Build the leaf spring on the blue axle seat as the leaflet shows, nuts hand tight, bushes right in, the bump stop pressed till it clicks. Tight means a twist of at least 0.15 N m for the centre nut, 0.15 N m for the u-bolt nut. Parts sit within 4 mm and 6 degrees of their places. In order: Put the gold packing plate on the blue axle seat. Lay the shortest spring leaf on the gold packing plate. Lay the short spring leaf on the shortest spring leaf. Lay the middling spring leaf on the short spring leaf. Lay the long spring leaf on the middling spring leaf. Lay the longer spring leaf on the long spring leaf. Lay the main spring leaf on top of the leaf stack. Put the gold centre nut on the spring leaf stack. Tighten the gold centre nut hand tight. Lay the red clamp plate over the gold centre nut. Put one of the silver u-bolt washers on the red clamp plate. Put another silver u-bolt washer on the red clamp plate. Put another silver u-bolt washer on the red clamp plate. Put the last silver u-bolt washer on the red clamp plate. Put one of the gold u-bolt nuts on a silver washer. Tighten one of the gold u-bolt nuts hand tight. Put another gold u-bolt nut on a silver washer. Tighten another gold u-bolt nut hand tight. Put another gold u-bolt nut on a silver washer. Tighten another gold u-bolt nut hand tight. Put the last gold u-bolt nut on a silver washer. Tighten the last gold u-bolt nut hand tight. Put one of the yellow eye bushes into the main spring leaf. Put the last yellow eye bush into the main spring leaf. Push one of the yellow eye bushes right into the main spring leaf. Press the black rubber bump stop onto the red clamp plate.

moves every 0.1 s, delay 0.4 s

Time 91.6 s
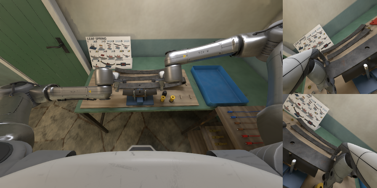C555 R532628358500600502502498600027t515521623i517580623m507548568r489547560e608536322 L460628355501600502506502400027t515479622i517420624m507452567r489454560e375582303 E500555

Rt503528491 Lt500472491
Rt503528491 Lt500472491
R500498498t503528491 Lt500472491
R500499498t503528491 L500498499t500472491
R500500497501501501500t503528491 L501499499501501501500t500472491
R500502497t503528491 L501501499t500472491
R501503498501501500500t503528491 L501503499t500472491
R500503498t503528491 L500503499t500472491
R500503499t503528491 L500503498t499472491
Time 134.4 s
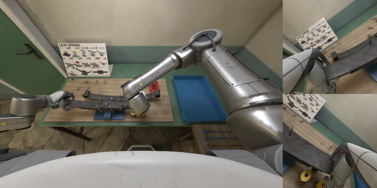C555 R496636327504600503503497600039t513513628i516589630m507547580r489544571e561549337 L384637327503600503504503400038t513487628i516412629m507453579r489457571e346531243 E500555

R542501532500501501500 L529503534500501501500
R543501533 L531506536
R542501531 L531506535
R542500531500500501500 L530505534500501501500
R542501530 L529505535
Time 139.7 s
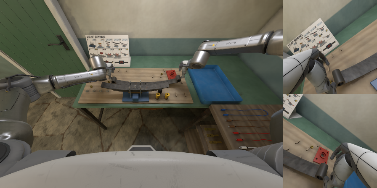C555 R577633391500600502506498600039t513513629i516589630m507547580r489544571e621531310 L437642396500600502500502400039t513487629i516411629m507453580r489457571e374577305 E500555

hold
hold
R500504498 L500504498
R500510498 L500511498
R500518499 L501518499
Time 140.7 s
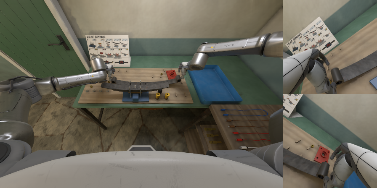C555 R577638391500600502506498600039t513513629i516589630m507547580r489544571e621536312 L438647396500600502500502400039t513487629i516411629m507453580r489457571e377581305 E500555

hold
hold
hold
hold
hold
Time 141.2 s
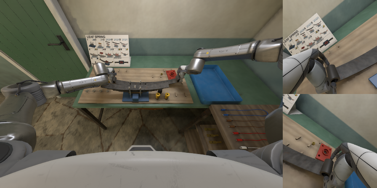C555 R577643391500600502507498600039t513513629i516589630m507547580r489544571e620538313 L438653396500600502500502400039t513487629i516411629m507453580r489457571e378584305 E500555

R500504499 L500504499
R500510499500499500500 L499510500
R500513500 L499512500
R500511500 L500510499
R500506499 L500506498
L500502498
hold
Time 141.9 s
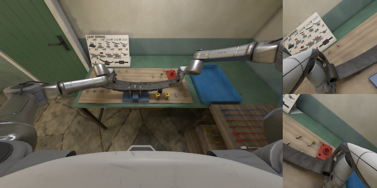C555 R578647391500600502506498600039t513513629i516589630m507547580r489544571e620541314 L438656396500600502500502400039t513487629i516411629m507453580r489457571e379586305 E500555

Rm500499501
Rt501504496i500496496 Lt501496496i500504496
Rt501505495i500495495m500500501 Lt501495495i500506495
Rt501504495i500495495 Lt501496495i500505495
Rt500502497i500495497 Lt501498497i500505498
Rt500502498i500495498 Lt500498498i500505499
hold
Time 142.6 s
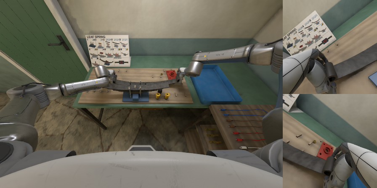C555 R578649391500600502506498600035t513515626i516586627m507547580r489544571e619542314 L438658396500600502500502400035t513485627i516414627m507453580r489457571e379587304 E500555

Rt501503500i501495500 Lt501497500i501505500
Rt501504500 Lt501497500i501505500
Rt501504500i501496500 Lt501496500i501505500
Ri500496500 Li500505500
Rt501504500i500496500 Lt500497500i500505500
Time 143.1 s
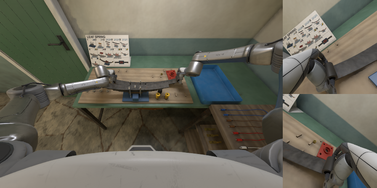C555 R578649391500600502506498600028t515519622i517579623m507547580r489544571e620542314 L438658396500600502500502400028t514481622i517421624m507453580r489457571e379587304 E500555

Rt501504500i500496500 Lt501496500i501505500
Rt501504500i501496500 Lt501495500i501505500
Rt501504500i501496500 Lt501495500i501505500
Rt501504500i501496500 Lt501495500i500505500
Rt501504500i500496500 Lt501495500i500505500
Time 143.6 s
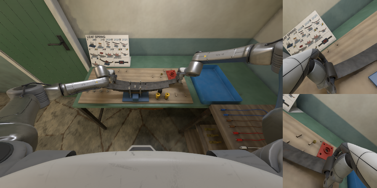C555 R578649391500600502506498600019t515525622i518572623m507547580r489544571e620542314 L438658396500600502500502400019t515476622i518429624m507453580r489457571e379587304 E500555

Rt501504500i500496500 Lt501495500i500501500
Rt501504500i500496500 Lt501495500
Rt500504500i500495500 Lt501495500i500499499
Rt501504500i499500500 Lt501495500
Rt501504501i500501500 Lt501495500
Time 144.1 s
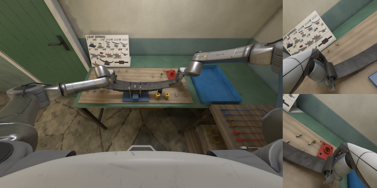C555 R578649391500600502506498600010t516531622i519567623m507547580r489544571e620542314 L438658396500600502500502400008t517468622i519435624m507453580r489457571e379587304 E500555

Rt501504501 Lt501495500
Rt501504500 Lt500499500i500501500
Rt500501499i500499499 Lt501490496i502511495m500500498r500500499
Rt501511496i502489495m500500499r500500498 Lt502480490i504521489m500500497r500500497
Rt502521491i504479489m500500497r500500497 Lt503473486i505525484m500500496
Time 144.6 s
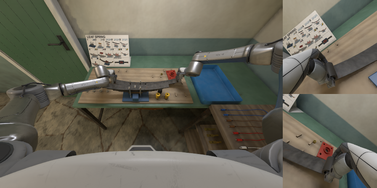C555 R578649391500600502506498600003t517537622i518565624m507547580r489544571e620542314 L438658396500600502500502400002t518461622i519434624m507453580r489457571e379587304 E500555

Rt503527486i505475484m500500497r500500497 Lt502476488i504522487m500500497r500500497
R499495499t502521491i504481490m500500497r500500497 L500495499t501481493i503517492m500500497r500500497
R499488499t501519492i503483491m500500497r500500497 L501487499t501482494m500500497r500500497e500491505
R499479499500500500500t502521492i504481490m500500497r500500497 L501478500t502480492i503519490m500500497r500500497
R499470498t502523490i505478487m500500497r500500497 L501469499t502477489i503523486m500500497r500499497
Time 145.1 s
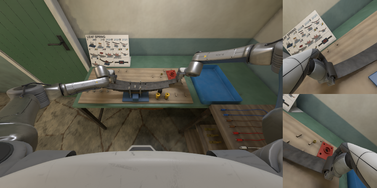C555 R578649391500600502507498600000t518542620i519561621m507548577r489544569e620542314 L437658396500600502500502400000t519457619i520439621m507452576r489456568e379587304 E500555

R498458496t502523490i504478487m500500497r500501497 L500458497t502477489m500500497r500499497
R497451495t502523490m500500497r500501497 L498451495t502477490m500500497r500499497
R494451492t502523490m500500497r500501497e502474493 L495449492500500501500t502478490i504522487m500500497r500499498
R490455488500499501500t502523490m500500497e502476492 L492450487t502477490m500500497
R487458484t502523490m500500497r500501498e503479491 L489451482500500501500t502477489m500500497r500498499e484470494
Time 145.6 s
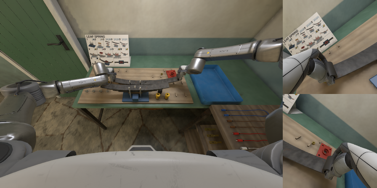C555 R578640390500600502507498600000t519542620i519561621m507548573r489544564e621536310 L438649395500600502500502400000t519457620i520438621m507452572r489456563e376581303 E500555

R485459481500499501500t502523490m500500497e503480490 L487451479t502477490e483469491
R484460479500499502500t502523490r500501499e503481491 L486452476500500501500t502477489e482469489
R483462478t502523490e502483491 L485454474500500501500t502477490e483470486
R480470475500499502500t502523490e501487493 L482461471500500502500t502477490e482473482
R477482470500498502500t502523490e500492496 L478471466500500502500t502477490e480476477
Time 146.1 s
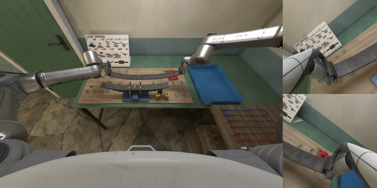C555 R573619384499600502506498600000t519543620i520561621m507549569r489546560e625523304 L433626388499600502501502400000t519457620i520439621m507451570r489453560e368567300 E500555

R475494467500498502500t502523490e497496501 L476483463500500502500t502477489e480480473
R475503467500499502500t502523490 L477493463500499502500t502477489e483485472
R479510474500499502500t502523490 L481501470t502477490e488493478
R487515485t502523490 L490509482499500501500t502477490e494500488
R495513493t502523490 L497509492t502477490e500504499
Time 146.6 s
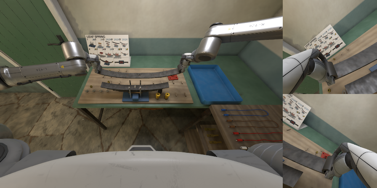C555 R563609372496600502505498600000t519543620i520561621m507549569r489546560e627516299 L422611373495600503502503400000t519457620i520439621m507451569r489453560e357554288 E500555

Rt502523490 L501503498t502477489e501503502
Rt502523490 Lt502477489e501502502
Rt502523490 Lt502477490
R499495497t502523490 Lt502477490
Rt502523490 Lt502477490
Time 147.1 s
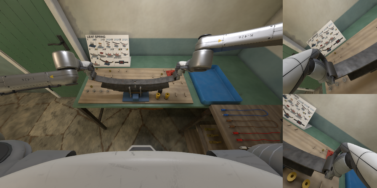C555 R558616365494600502504498600000t519543620i520561621m507549569r489546560e626520302 L417616365494600502504502400000t519457620i520439621m507451569r489453560e353553280 E500555

R499496499t502523490 Lt502477489
Rt502523490 Lt502477489
Rt502523490 Lt502477490
Rt502523490 Lt502477490
Rt502523490 Lt502477490
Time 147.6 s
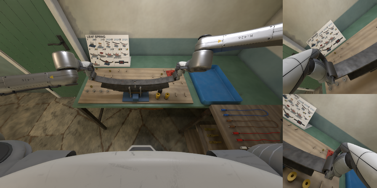C555 R558616365494600502504498600000t519543620i520561621m507549569r489546560e626520303 L417616365494600502504502400000t519457620i520439621m507451569r489453560e353553280 E500555

R500496498500499500500t502523490 Lt502477489
R500497498499499500500t502523490 L502495498499501500500t502477489
R500498498499500500500t502523490 L503496498t502477490
R500499498t502523490 L502498499t502477490
R500501498t502523490 L502500499t502477490
R499502498t502523490 L502501498t502477489
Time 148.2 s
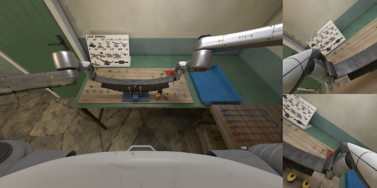C555 R558616365494600501504499600000t519543620i520561621m507549569r489546560e626520302 L417616365494600501504502400000t519457620i520439621m507451569r489453560e353553281 E500555

R499502498t502523490 L502501498500501500500t502477489
R500501498500499500500t502523490 L502501499t502477490
R500501498t502523490 L502500499t502477490
R499501498t502523490 L502500498t502477490
R499501498t502523490 L501500498t502477489
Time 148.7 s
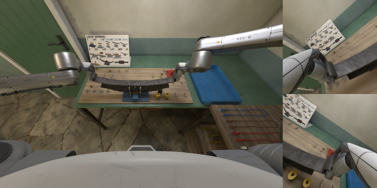C555 R558618364494600500504500600000t519543620i520561621m507549569r489546560e626521303 L417618365493600500504500400000t519457620i520439621m507451569r489453560e353555281 E500555

R499502498t502523490 L501501499t502477489e503502505
R499502498t502523490 L501501499t502477490e503502505
R499502499t502523490 L502501499t502477490e502504503
R499501499t502523490 L502501499t502477490e502505503
R499501498t502523490 L502500499t502477490e502504503
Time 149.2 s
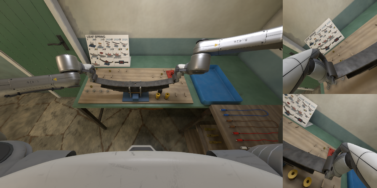C555 R558621364494600500504501600000t519543620i520561621m507549569r489546560e625523304 L417621365493600500503500400000t519457620i520439621m507451569r489453560e354556281 E500555

R500502498t501523490 L502500498t502477489e502504503
R500502498t501523490 L502500498t502477489e502504503
R500502498t501523490 L502501499t502477489e503503505
R499501498t501523490 L502501499t502477490e503502505
R499501499t501523490 L501500499t502477490e503503504
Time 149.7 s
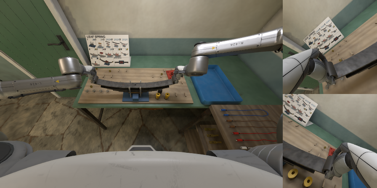C555 R558624364494600500504501600000t519543620i520561621m507549569r489546560e625525305 L417624365493600500503500400000t519457620i520439621m507451569r489453560e354558281 E500555

R499501499t501523490 L501500499t502477490e502503503
R499501498t501523490 L501500499t502477490e503504504
R500501498t501523490 L502500498t502477490e503504504
R500500498t501523490i504478487 L502499498t503477490e502502503
Rt501523490 Lt503477489e502503503
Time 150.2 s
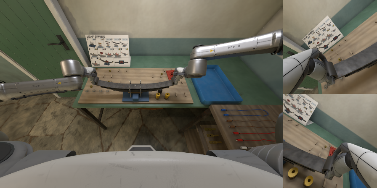C555 R558628364494600500504501600000t519543620i520561621m507549569r489546560e624527306 L417627365493600500503500400000t519457620i520439621m507451569r489453560e354560281 E500555

R500496498500500500500t501523490 L501495499500500500500t503477489
Rt501522490 Lt502477490
Rt502522490 Lt502478490
Rt502522490 Lt502478490
Rt502522491 Lt503477490
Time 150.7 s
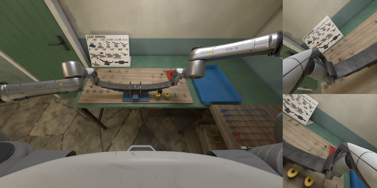C555 R558628365494600500504500600000t519543620i520561621m507549569r489546560e624527307 L417628365493600500503500400000t519457620i520439621m507451569r489453560e354561282 E500555

R500496498t501522491 Lt503477490
R500497498t502522491 L501497498t503477490
R500499498t502522490 L501499498t503477490
R500503498t501512496i502488494 L501503498t501488496i502512495
R500503498t500499500i500499500 Lt500501500i500501500m500500499
Ri499500500 Li499500500m500500501
Li499501499m500500501
